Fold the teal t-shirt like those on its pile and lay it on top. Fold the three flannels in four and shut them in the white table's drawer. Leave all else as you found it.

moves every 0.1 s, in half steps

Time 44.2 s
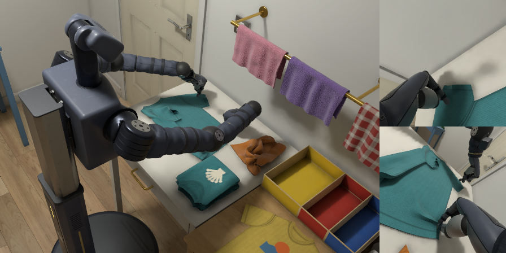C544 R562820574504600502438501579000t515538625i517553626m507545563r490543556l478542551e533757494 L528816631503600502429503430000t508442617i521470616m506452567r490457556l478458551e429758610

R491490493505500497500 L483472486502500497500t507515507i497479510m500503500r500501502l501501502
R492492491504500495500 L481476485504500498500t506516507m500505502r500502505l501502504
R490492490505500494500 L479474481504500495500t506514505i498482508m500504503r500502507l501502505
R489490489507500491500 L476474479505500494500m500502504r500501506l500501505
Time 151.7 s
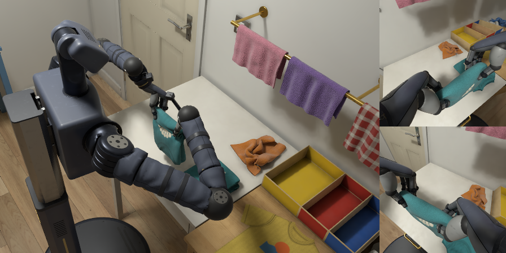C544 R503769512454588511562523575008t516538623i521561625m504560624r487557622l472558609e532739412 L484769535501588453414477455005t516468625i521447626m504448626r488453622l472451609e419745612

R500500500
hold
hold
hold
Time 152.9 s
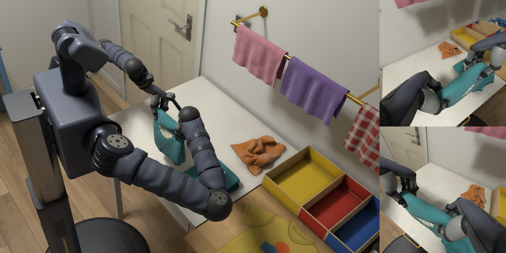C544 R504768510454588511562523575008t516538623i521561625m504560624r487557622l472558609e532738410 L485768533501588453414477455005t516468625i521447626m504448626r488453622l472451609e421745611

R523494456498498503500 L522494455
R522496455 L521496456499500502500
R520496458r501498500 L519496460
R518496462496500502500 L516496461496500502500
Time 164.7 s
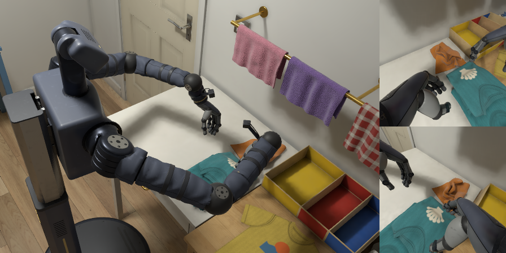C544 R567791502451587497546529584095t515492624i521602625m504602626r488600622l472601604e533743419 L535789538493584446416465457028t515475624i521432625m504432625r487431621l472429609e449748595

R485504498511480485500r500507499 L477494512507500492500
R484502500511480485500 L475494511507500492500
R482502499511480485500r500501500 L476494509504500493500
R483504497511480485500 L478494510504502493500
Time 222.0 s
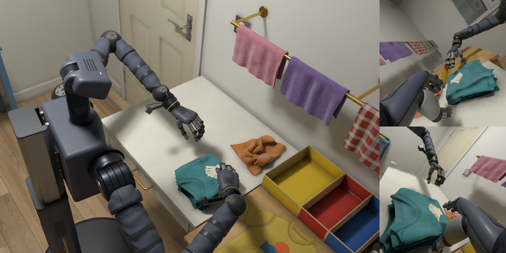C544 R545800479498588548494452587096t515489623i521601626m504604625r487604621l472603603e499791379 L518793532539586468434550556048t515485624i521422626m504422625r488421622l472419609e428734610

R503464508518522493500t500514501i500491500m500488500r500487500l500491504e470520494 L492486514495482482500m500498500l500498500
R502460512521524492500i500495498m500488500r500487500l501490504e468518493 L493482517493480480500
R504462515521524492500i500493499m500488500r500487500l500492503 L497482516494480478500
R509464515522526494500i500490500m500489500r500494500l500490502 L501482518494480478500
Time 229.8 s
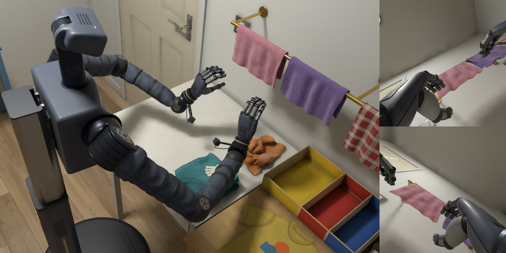C544 R579747532561477576472404493052t515514624i521580625m504581625r487581621l472583609e519766427 L548749575593477530514594530051t515486624i521420626m504420625r488419622l472417609e436755597

R531478550513498484500 L538472534506492481500
R527476542513498484500 L533470530506492481500
R525476537512498483500 L528472525508490482500
R524478534512498483500 L527474523508490482500
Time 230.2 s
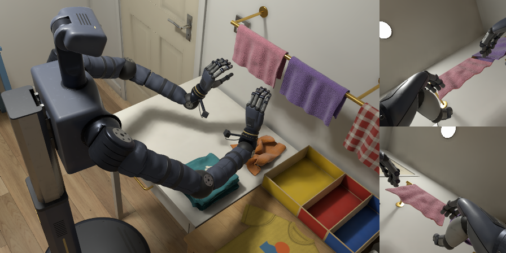C544 R584741541556462574460410483052t515514624i521580625m504581625r487581621l472583609e522762447 L555742581586462534525590537051t515486624i521420626m504420625r488419622l472417609e446754590

R523478527511498485500 L524474519507490483500
R519478521511498485500 L518474514507490483500
R513476514 L513472510
R509474510 L509472508502498496500
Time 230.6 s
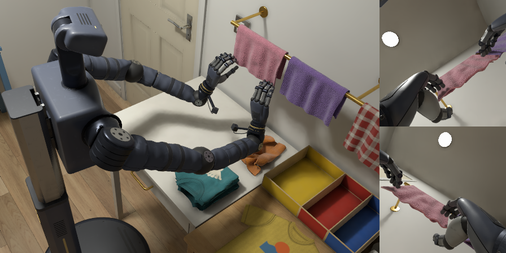C544 R588736546551453572453415477052t515514624i521580625m504581625r487581621l472583609e522754466 L558736585580453536531585542051t515486624i521420626m504420625r488419622l472417609e453752584

R509474504500502500500 L508474508
R508474501 L506476502
R504478502 L504476502
R500478500 L499478502
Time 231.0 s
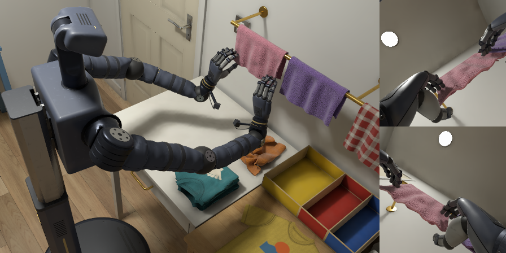C544 R589731546551453572453415477052t515514624i521580625m504581625r487581621l472583609e524753465 L559732585580453536531585542051t515486624i521420626m504420625r488419622l472417609e454750586

R500480500 L498478499
R499480497 L498480499
R499480497 L500480500
R498484499 L500482500
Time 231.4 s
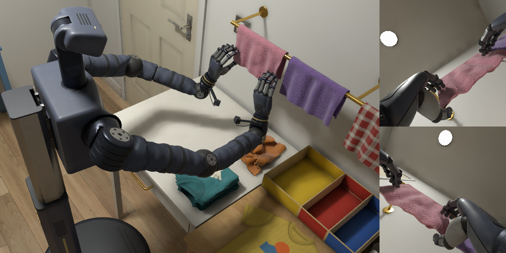C544 R589726546551453572453415477052t515514624i521580625m504581625r487581621l472583609e525753462 L559727585580453536531585542051t515486624i521420626m504420625r488419622l472417609e453748588

R500490500 L498488499
R500496500
hold
hold
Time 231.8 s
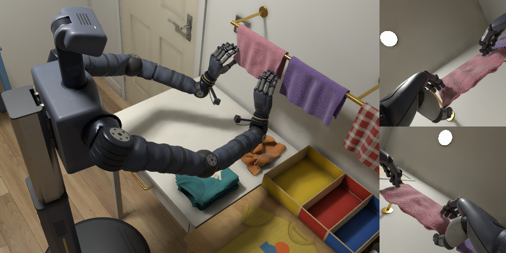C544 R589725546551453572453415477052t515514624i521580625m504581625r487581621l472583609e525752461 L559726585580453536531585542051t515486624i521420626m504420625r488419622l472417609e452747588

hold
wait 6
Rt500505500i500495500m500495500r500495500l500495500 L501500498t500495500i500505500m500505500r500505500l500506500
hold
R502500501t500505500i500495500m500495500r500495500l500495500 L501500498t500495500i500505500m500505500r500505500l500506500
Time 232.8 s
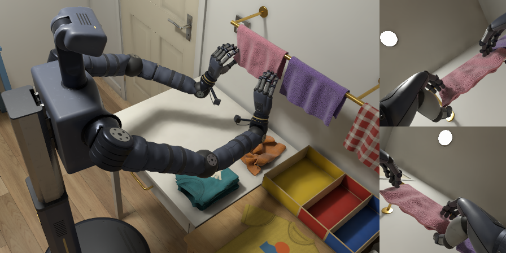C544 R589725546551453572453415477045t515517624i521576625m504577625r487577621l472579609e525753461 L559726585580453536531585542044t515483624i521424626m504424625r488423622l472422609e453747588

Rt500504500i500495500m500495500r500495500l500495500 L501502498t500496500i500506500m500505500r500505500l500506500
Rt500504500m500495500l500495500 L501502498t500496500i500506500m500505500r500505500l500506500
Ri500496500m500495500r500496500l500495500 Lt500496500i500506500m500505500r500505500l500505500
Rt500504500i500496500m500495500r500496500l500495500 Lt500496500i500506500m500505500r500505500l500505500
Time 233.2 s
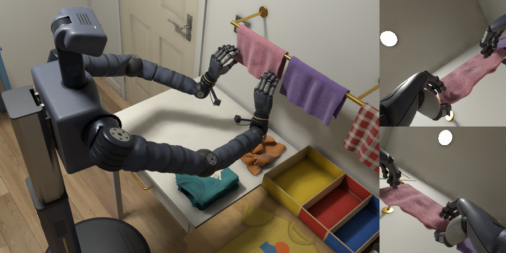C544 R589725546551453572453415477036t515521624i521572625m504571625r487572621l472573609e525752462 L559726585580453536531585542034t515479624i521430626m504429625r488428622l472428609e453747588

Ri500496500m500495500r500496500l500495500 L498502499t500496500i500506500m500505500r500505500l500505500
R498502499t500504500i500496500m500495500r500496500l500495500 L498504499t500496500i500506500m500505500r500505500l501505500
Rt500504500i500496500m500495500r500496500l500495500 L498504499t500496500i500506500m500505500r500505500l501505500
R498504499t500504500i500496500m500495500r500496500l500495500 L497502497t500495500i500506500m500505500r500505500l500505500
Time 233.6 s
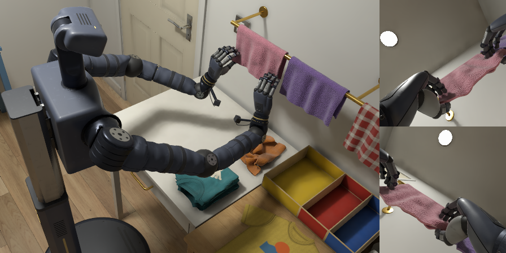C544 R589726546551453572453415477024t515526624i521566625m504564625r487566621l472566609e525752462 L559727585580453536531585542021t515474624i521439626m504436625r488436622l473436609e453748588

Rt500504500i500496500m500495500r500496500l501495500 L497502497t500495500i500507500m500505500r500505500l500505500
R496504498t500504500i500496500m500495500r500496500l501495500 L496504498t500495500i500507500m500505500r500505500l500505500
R497504497t500504500i500495500m500495500r500496500l500495500 L496504498t500495500i500507499m500505500r500505500l500505500
R497504497t500504500i500495500m500495500r500496500l500495500 Lt500495500i500507499m500505500r500505500l500505500
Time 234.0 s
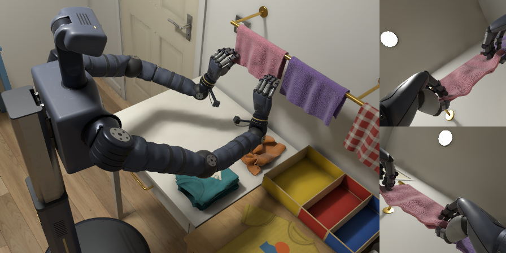C544 R588727546551453572453415477014t515531624i521560625m504558625r487561621l473559609e525753461 L559728584580453536531585542008t515467624i521447626m504442625r488442622l472442609e452748588

Rt500504500i500495500m500495500r500496500l500495500 L499502497t500495500i500506499m500505500r500506500l500505500
Rt500505500i500495500m500495500r500496500l500495500 Lt500495500m500505500r500506500l500505500
R500500500t500505500i500495500m500495500r500496500l500495500 L498502499t500493500m500505500r500506500l500505500
Rt500505500i500495500m500495500r500495500l500494500 Lt500492499m500506499r500506500l500504500
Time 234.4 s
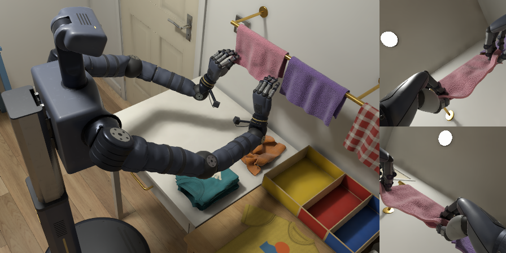C544 R588727546551453572453415477003t515535625i521555626m504552626r487556621l472553609e525753461 L558728584580453536531585542002t515465626i521449626m504448626r488449622l472448609e452749588

Rt500505500i500494500m500494500r500495500 Lt500494499m500502499
R498500499t500507499i500493498m500495499r500495500 Lt501485495i499510496m501505497
Ri500495498m500497498r500494500 Lt502477491i499514494m501507496
Rt502518495i499491497m500494497 Lt502472489i498517493m501509496
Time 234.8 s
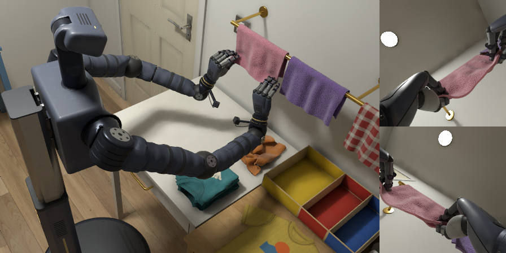C544 R588727546551453572453415477001t515534626i521550625m504550627r487550622l472549609e525754460 L558728584580453536531585542000t516463625i522448626m504448626r488453622l472451609e452749588

Rt503527490i499488495m501491495 Lt502473489
Rt503530488i499486494m501490495
hold
Li493514494
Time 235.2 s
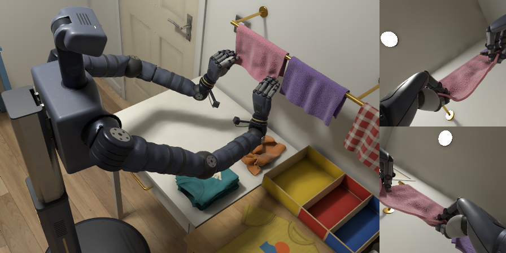C544 R588727546551453572453415477000t517536626i526549625m504550627r487547621l472549609e525754460 L558728584580453536531585542000t517461625i526450626m504452625r488453622l472451609e452749588

Ri492489495
hold
Ri494487494
hold
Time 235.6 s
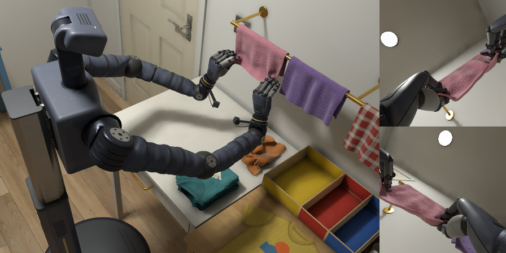C544 R588727546551453572453415477000t514539625i518552626m504548626r487547621l472549609e525754460 L558728584580453536531585542000t517461625i525450626m504452625r488453622l472451609e452749588

hold
Ri503484494
hold
hold
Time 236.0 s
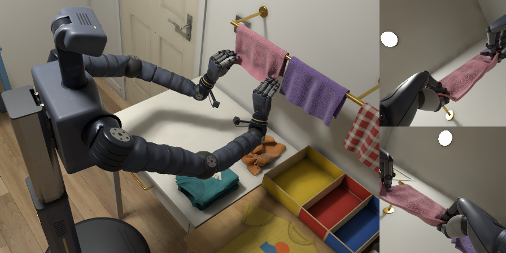C544 R588727546551453572453415477000t515538625i518551626m503548626r487547621l472549609e525754460 L558728584580453536531585542000t517461625i525450626m504452625r488453622l472451609e452749588

hold
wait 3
Re492510508
Re487516510
Re489518506
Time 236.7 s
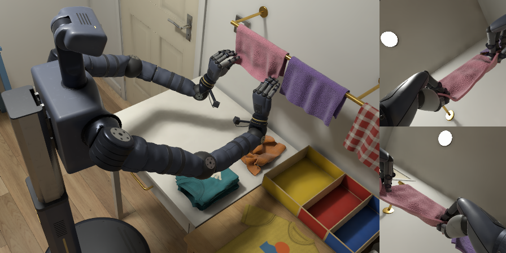C544 R588727546551453572453415477000t515538625i518551626m504548626r487547621l472549609e523755461 L558728584580453536531585542000t517461625i525450626m504452625r488453622l472451609e452748588

R495498496495500507500 L493496495493500506500
R491494490488500517500e489542439 L486492492487500516500e469496532
R486490483485500520500 L480490487485500520500e460494537
R480488481483500519500 L479488484483500519500
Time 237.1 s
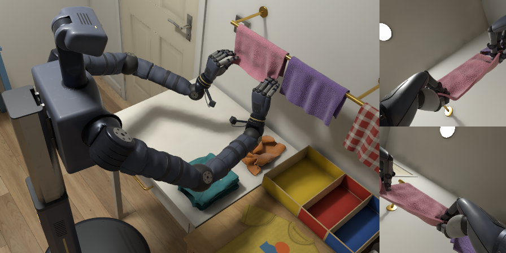C544 R587727544556463575462409484000t515538625i518551626m504548626r487547621l472549609e521762451 L556727582584463540523591535000t517461625i525450626m504452625r488453622l472451609e447748593

R480490481482500521500 L479490484482500521500
R483492484484500521500 L480490487484502521500
R480492485485500520500 L480490487485502520500
R479490484485500520500 L479488484483500519500
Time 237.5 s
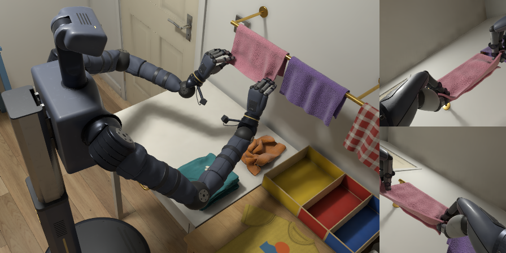C544 R584725541559480578474404494000t515538625i518551626m504548626r487547621l472549609e518768438 L552726580588480542510597524000t516461625i525450626m504452625r488453622l472451609e439749598

R479488482482500523500 L476488481482500523500
R477488482480500526500 L476486481480500526500e478494516
R476486481478500525500 L474484480478500525500e482490516
R473486482478500525500 L472482479478500525500e488488512
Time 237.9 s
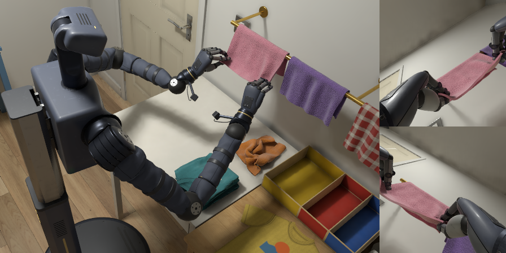C544 R578724537561505579494401510000t515539625i518551626m503548626r487547621l472549609e512774433 L547724575590505544491599507000t516461625i525450626m504452625r488453622l472451609e434748602

R471486481478500525500 L472484479477500527500e493486510
R472488479477500527500 L473484477477500527500
R475488478477500527500 L475486478480500526500
R477490477477500527500e490506533 L475488478480500526500
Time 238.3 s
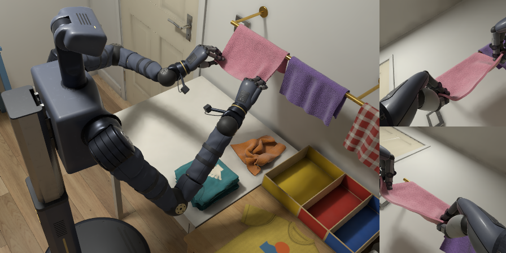C544 R572721532557529576513405527000t515539625i518551626m503548626r487547621l472549609e502782444 L541722570586530541471595491000t516461625i525450626m504452625r488453622l472451609e433745603

R478492475481500524500e505496513 L475490478481500524500
R478492475484500521500e509494508 L476492474482500521500
R475494478485500520500e510492507 L477492477485500520500
R476494479483500519500 L476494479486500518500
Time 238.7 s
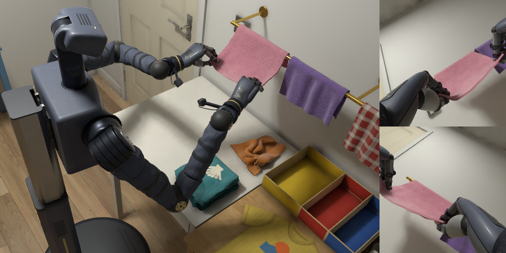C544 R567721527551548571529412538000t515539625i518551626m503548626r487547621l472549609e503781447 L535721565580549535456587479000t516461625i525450626m504452625r488453622l472451609e436741604

R476494479484500517500 L476492479486500518500
R477494477486500518500 L478494475485500520500
R478494475486500518500 L479494473486500518500
R481494474486500518500 L479496473486500518500e524482491
